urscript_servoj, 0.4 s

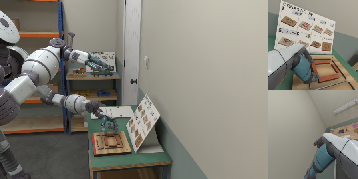R joints 104 54 -61 129 -147 102 -36, 702 -213 1435, 83 35 -43, 39 -92 2, 119, tips 21 -14 152, 30 130 154, 6 130 155. L joints 30 43 -27 105 44 -38 61, 701 176 871, 18 -72 -67, -97 -23 -1, 28, tips 22 -24 153, 22 -90 155, 9 -56 79. Torso joints 523. Base. Camera 887 -1532 1729, -2 95 -30, 100 3 3
servoj([1.8105, 0.9365, -1.0599, 2.2578, -2.5671, 1.7790, -0.6331]) # right
rq_move(0) # right
set_thumb([0.021, -0.014, 0.152]) # right
set_index([0.030, 0.130, 0.154]) # right
set_middle([0.006, 0.130, 0.155]) # right
servoj([0.5163, 0.7468, -0.4752, 1.8409, 0.7740, -0.6563, 1.0569]) # left
rq_move(194) # left
set_thumb([0.022, -0.024, 0.153]) # left
set_index([0.022, -0.090, 0.155]) # left
set_middle([0.009, -0.056, 0.079]) # left
set_torso([0.523])
set_base([0.000, 0.000, 0.0000])

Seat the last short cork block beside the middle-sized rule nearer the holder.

servoj([0.5063, 0.7367, -0.4747, 1.8293, 0.7594, -0.6441, 1.0575]) # left
rq_move(227) # left
set_thumb([0.022, -0.031, 0.152]) # left
set_index([0.023, -0.082, 0.154]) # left
set_base([0.000, 0.000, -0.0001])
